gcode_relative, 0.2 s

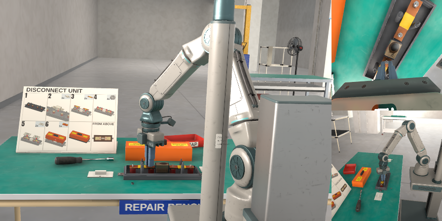R 434 257 900, 0 0 -100, -87 -48 0, 9. Base. Camera -860 358 1339, 98 -12 -18, -11 -99 4

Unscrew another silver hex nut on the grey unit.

G91 G1 X-1.7 Y-1.9 Z0.1 A0.2 B0.1 C20.9 S0.0
